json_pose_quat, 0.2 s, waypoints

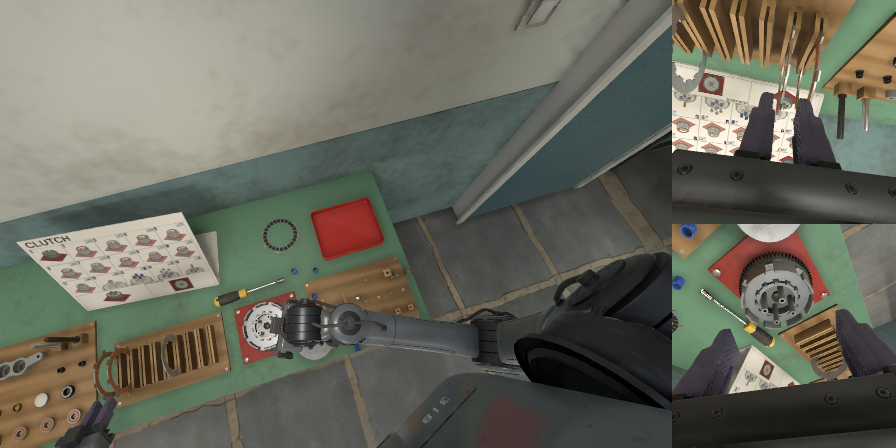R 306 45 981, 21 26 -94, -70 71 5, 94. L 454 501 911, 66 -27 -70, 38 93 0, 22. Base. Head -39 69. Camera 203 -36 1774, 28 -23 -93, -64 -77 0
{"right": {"position": [0.306, 0.045, 0.981], "rotation": [0.147, -0.371, 0.913, 0.085], "gripper": 0.094}, "left": {"position": [0.454, 0.501, 0.911], "rotation": [0.377, 0.177, 0.906, -0.074], "gripper": 0.022}, "base": [0.000, 0.000, 0.000], "head": [-0.689, 1.200]}

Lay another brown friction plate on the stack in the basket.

{"left": {"position": [0.463, 0.497, 0.902], "rotation": [0.377, 0.178, 0.906, -0.074]}}
